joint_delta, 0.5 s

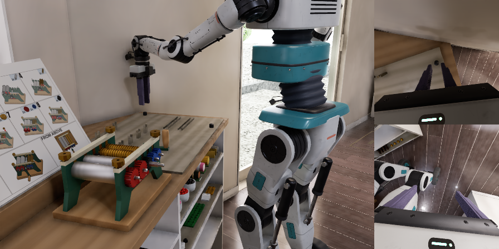R joints 55 57 -124 104 -111 40 -129, 164 -278 616, -30 14 -94, 4 -99 -16, 128. L joints 58 7 -20 40 20 -96 27, 620 238 816, 0 0 -100, 34 -94 0, 30. Torso joints 388. Base. Camera -638 1102 1175, 71 -63 -30, -67 -74 -2

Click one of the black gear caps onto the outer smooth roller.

L497489501432498567486500 B500500500
